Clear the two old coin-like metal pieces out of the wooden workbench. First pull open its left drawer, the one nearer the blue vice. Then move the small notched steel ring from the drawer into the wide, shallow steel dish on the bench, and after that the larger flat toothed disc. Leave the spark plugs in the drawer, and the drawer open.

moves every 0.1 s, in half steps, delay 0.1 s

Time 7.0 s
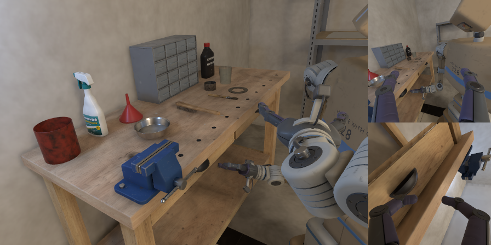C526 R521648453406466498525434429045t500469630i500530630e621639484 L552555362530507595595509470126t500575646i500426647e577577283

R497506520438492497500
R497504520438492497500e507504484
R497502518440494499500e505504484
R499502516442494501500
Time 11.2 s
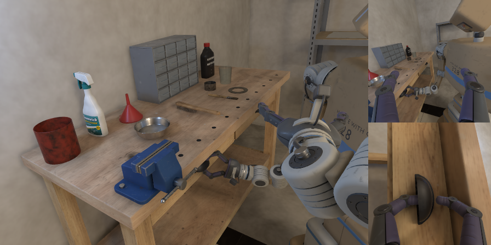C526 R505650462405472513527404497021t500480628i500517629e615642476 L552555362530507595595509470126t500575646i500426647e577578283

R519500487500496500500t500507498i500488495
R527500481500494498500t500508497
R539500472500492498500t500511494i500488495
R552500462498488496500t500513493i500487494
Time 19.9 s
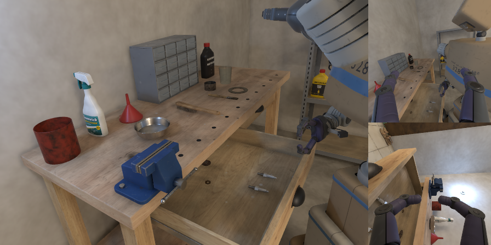C526 R578613428416513448481402505031t500475630i500523630e654569506 L552511362530507595595509470126t500575646i500426647e579530284

R435532533498514464500t500504498i500492497
R439538527498514462500t500501500i500499500
R443544519496514462500t500505499i500494498
R444548509494516464500t500500501i500504502
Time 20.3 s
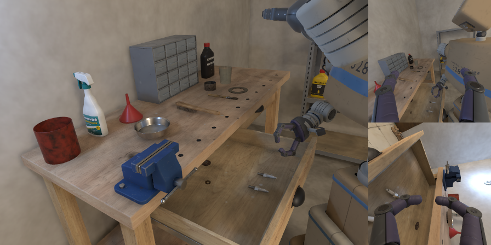C526 R565622433417535456457410509023t500478629i500518629e649573507 L552511362530507595595509470126t500575646i500426647e579530284

R448554500492518466500t500499501
R454554494491520468500
R458550492487522471500t500499501
R462544492483524475500
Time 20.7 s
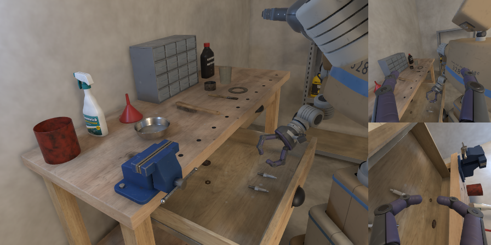C526 R554634433421550464441423523027t500478630i500522630e643582500 L552511362530507595595509470126t500575646i500426647e579530284

R464538494481526479500
R466532496481528481500
R466526500479530483500
R466522502479528487500
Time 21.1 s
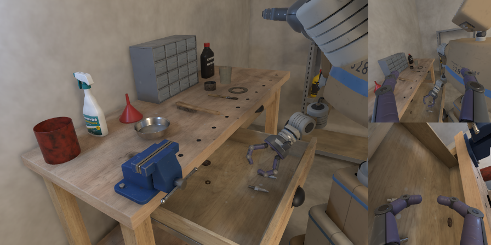C526 R547642432423557472437436545028t500478630i500522630e640588491 L552511362530507595595509470126t500575646i500426647e579530284

R464518506479530489500
R466516508479530489500
R466512510479532489500
R466510510480532491500
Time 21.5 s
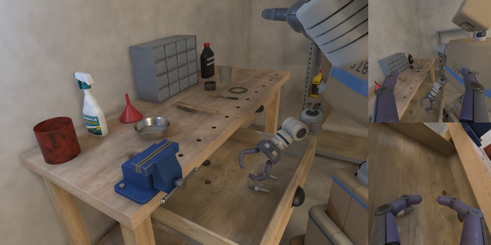C526 R539646433422560480445450566028t500478630i500522630e637592482 L552511362530507595595509470126t500575646i500426647e579530284

R467508512480532493500
R467508512478530493500
R465508516478532493500
R465506516478532495500
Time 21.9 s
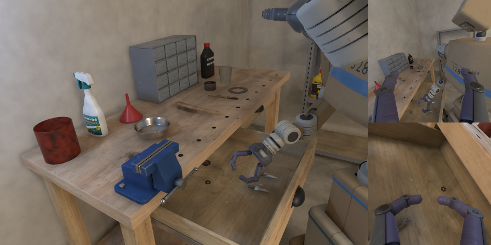C526 R531648436422562489459464584028t500478630i500522630e633595474 L552511362530507595595509470126t500575646i500426647e579530284

R467504516480532495500
R465504518480532495500
R463502518480532497500
R465502518480534497500
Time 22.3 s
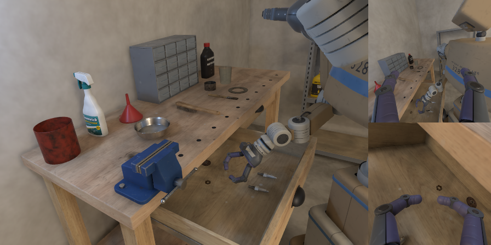C526 R523650439423563498482481596028t500478630i500522630e629597467 L552511362530507595595509470126t500575646i500426647e579530284

R465502520478534497500e466506468
R467502520480532499500
R467500520482530501500
R473498515484524501500
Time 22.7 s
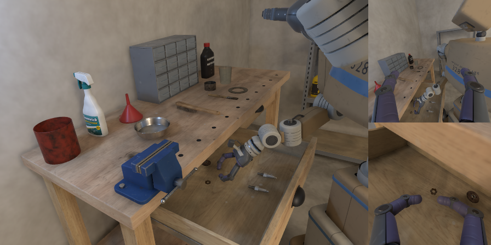C526 R515651443424564506503494600028t500478630i500522630e623598460 L552511362530507595595509470126t500575646i500426647e579530284

R479498513488520499500
R486498509492514498500
R492498506494508500500
R496498504
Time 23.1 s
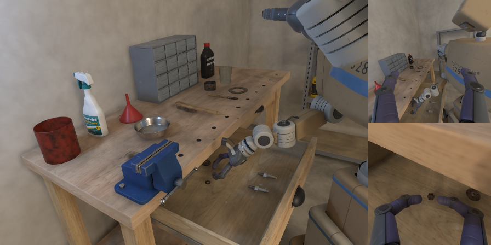C526 R513651445425565509512500599028t500478630i500522630e619598456 L552511362530507595595509470126t500575646i500426647e579530284

R500498504500502500500
hold
hold
R496506502
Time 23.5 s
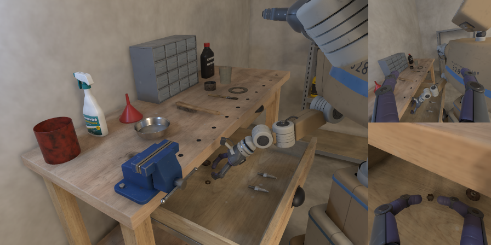C526 R512651445425565510513500599028t500478630i500522630e619598456 L552511362530507595595509470126t500575646i500426647e579530284

R490514504
R484526507500502502500
R482536507500504502500
R486538505500506500500
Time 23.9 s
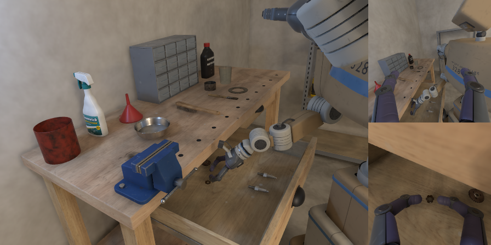C526 R509656446425565511514500599028t500478630i500522630e615598455 L552511362530507595595509470126t500575646i500426647e579530284

R490534504500506500500
R496528502500506500500
R500522500500506502500
R502514500
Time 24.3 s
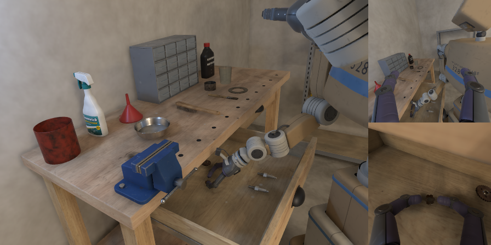C526 R508663446425564515519500598028t500478630i500522630e611598453 L552511362530507595595509470126t500575646i500426647e579530284

R500510502500502500500
hold
R502502502
hold
Rt500499501i500500501
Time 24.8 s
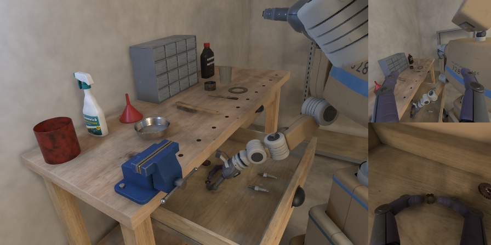C526 R507664446425564515519500598027t500478629i500522630e610597452 L552511362530507595595509470126t500575646i500426647e579530284

Rt500505501i500496501
hold
R502500502i500495500
Rt500503500i500495500
R504498502i500495500
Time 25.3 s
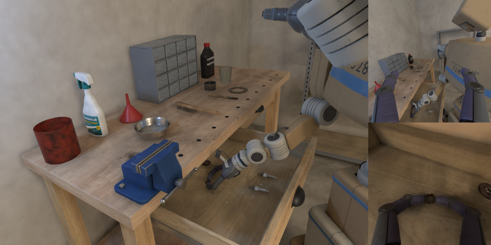C526 R507664446425564515519500598017t500483630i500517630e610597452 L552511362530507595595509470126t500575646i500426647e579530284

Rt500502500i500495500
Rt500498500i500499500
R502500502t500501498i500496497
Ri500495497
Rt500503499
Ri500495498
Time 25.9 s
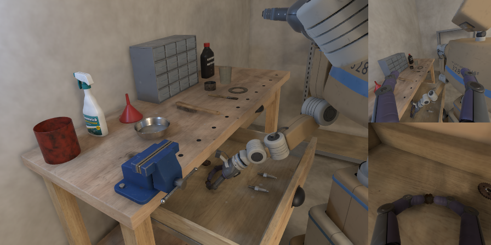C526 R508664446425565515519500598016t500483630i500516630e610597452 L552511362530507595595509470126t500575646i500426647e579530284

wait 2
R502490502i500494498
R504480500
R508466496500498502500i500495498
R516454491498494502500t500502499i500497499
R525440485498488502500
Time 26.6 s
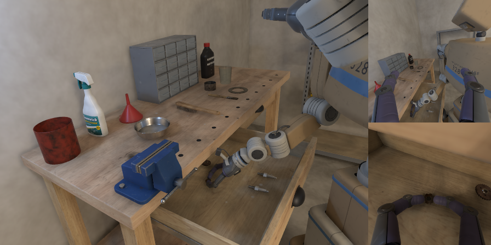C526 R509658445425564513518500598016t500482630i500515631e614598453 L552511362530507595595509470126t500575646i500426647e579530284

R533428478498484502500
R537416470498480504500
R534406466498476506500t500503498i500496498e545498528
R519398469496476506500t500504498i500495498
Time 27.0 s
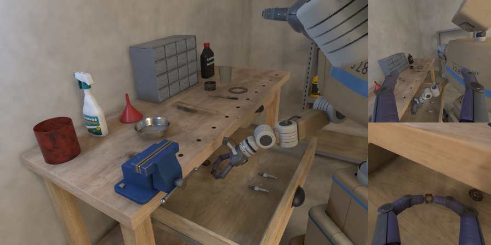C526 R516642439422563502504502600016t500482630i500515631e625597457 L552511362530507595595509470126t500575646i500426647e579530284

R495396478496478506500
R466398494496484504500i500494497
R442408511496492504500
R425420526498500504500i500495497
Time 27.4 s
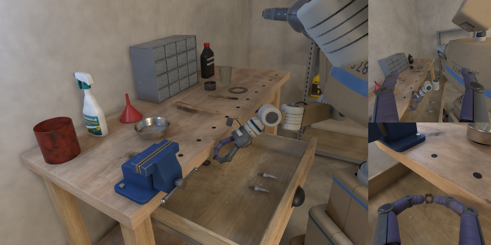C526 R510622437421560491493504600016t500482630i500515631e620598460 L552511362530507595595509470126t500575646i500426647e579530284

R418432536498506502500t500503499i500496498
R414446546500508502500
R412454552500510500500
R415464558500510500500e410482504
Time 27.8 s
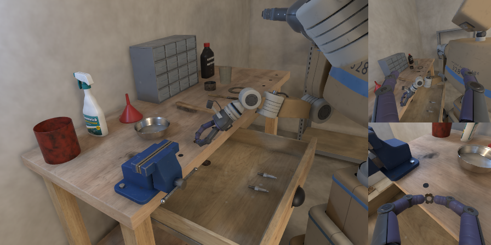C526 R492611445420560495498505600016t500483630i500515631e602597459 L552511362530507595595509470126t500575646i500426647e579530284

R413468564500512500500e410476506
R417476568502512500500
R419480570502512498500i500495497
R421488574502512498500t500504498
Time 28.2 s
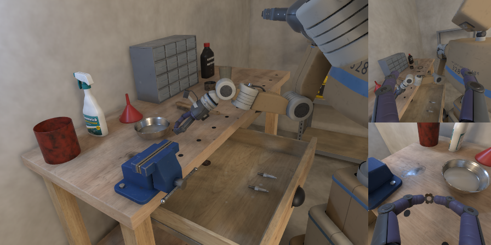C526 R476606457420560501505504600016t500483630i500515631e585592460 L551511362530507595595509470126t500575646i500426647e579530284

R426492578502512498500i500494497
R432498579504512496500
R440502579504510496500
R453506566502508498500
